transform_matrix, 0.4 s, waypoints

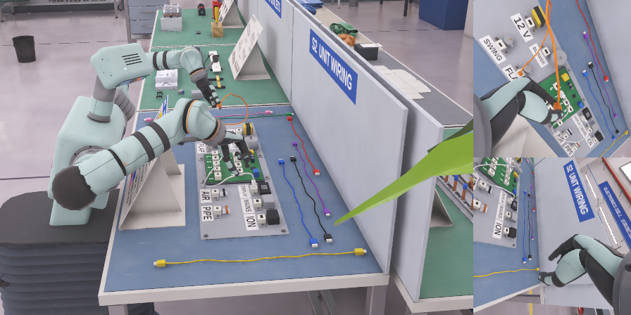R 485 -344 1073, 32 -13 -94, 68 72 13, 17, tips 13 19 104, 12 60 105, 6 36 62. L 469 320 1005, 38 -88 -29, -12 -36 93, 4, tips 13 -27 105, 13 -50 107, 6 -38 53. Base. Camera 373 -1558 1660, 8 91 -42, 100 -9 -2
right matrix: -0.657 0.681 0.323 0.485 0.681 0.720 -0.132 -0.344 -0.323 0.133 -0.937 1.073; gripper: 0.017; thumb: 0.013 0.019 0.104; index: 0.012 0.060 0.105; middle: 0.006 0.036 0.062
left matrix: 0.917 -0.119 0.381 0.469 0.318 -0.361 -0.877 0.320 0.242 0.925 -0.293 1.005; gripper: 0.004; thumb: 0.013 -0.027 0.105; index: 0.013 -0.050 0.107; middle: 0.006 -0.038 0.053
base: 0.000 0.000 0.000

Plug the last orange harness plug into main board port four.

right matrix: -0.658 0.681 0.321 0.485 0.681 0.720 -0.132 -0.344 -0.322 0.132 -0.938 1.074; gripper: 0.018; middle: 0.005 0.036 0.062
left matrix: 0.988 0.074 0.136 0.491 0.154 -0.553 -0.819 0.228 0.015 0.830 -0.558 0.975; gripper: 0.000; thumb: 0.014 -0.041 0.101; index: 0.016 -0.036 0.102
